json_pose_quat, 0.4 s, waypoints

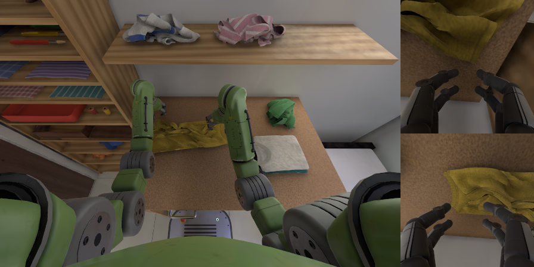R 528 -90 919, 29 6 -96, -19 98 0, 60, tips 18 -38 146, 18 38 147, -18 38 146, -18 -38 146. L 664 250 850, 34 5 -94, -13 99 0, 32, tips 18 24 146, 18 -24 147, -18 -24 147, -18 24 147. Base. Head 0 57. Camera 103 0 1495, 54 0 -84, 0 -100 0
{"right": {"position": [0.528, -0.090, 0.919], "rotation": [0.149, -0.096, 0.984, 0.014], "gripper": 0.060, "thumb": [0.018, -0.038, 0.146], "index": [0.018, 0.038, 0.147], "middle": [-0.018, 0.038, 0.146], "ring": [-0.018, -0.038, 0.146]}, "left": {"position": [0.664, 0.250, 0.850], "rotation": [0.173, -0.062, 0.983, 0.013], "gripper": 0.032, "thumb": [0.018, 0.024, 0.146], "index": [0.018, -0.024, 0.147], "middle": [-0.018, -0.024, 0.147], "ring": [-0.018, 0.024, 0.147]}, "base": [0.000, 0.000, 0.000], "head": [-0.001, 1.000]}

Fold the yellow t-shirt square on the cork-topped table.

{"right": {"position": [0.529, -0.090, 0.918], "thumb": [0.018, -0.037, 0.146]}, "left": {"position": [0.651, 0.245, 0.849], "rotation": [0.172, -0.062, 0.983, 0.013], "gripper": 0.041, "thumb": [0.018, 0.030, 0.146], "index": [0.018, -0.030, 0.147], "middle": [-0.018, -0.030, 0.147], "ring": [-0.018, 0.030, 0.147]}}
